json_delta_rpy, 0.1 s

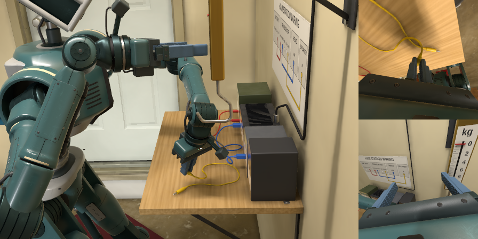R 417 -293 467, 93 37 -7, 37 -91 17, 110. L 374 -68 61, -27 27 -92, -71 -70 0, 8. Base. Camera 468 -1054 655, -10 91 -40, 99 8 -6

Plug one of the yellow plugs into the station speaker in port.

{"left": {"position": {"x": 9.2, "y": -2.0, "z": 0.4}, "rotation": {"roll": 0.3, "pitch": 0.2, "yaw": -10.5}, "grip": 0.00}}
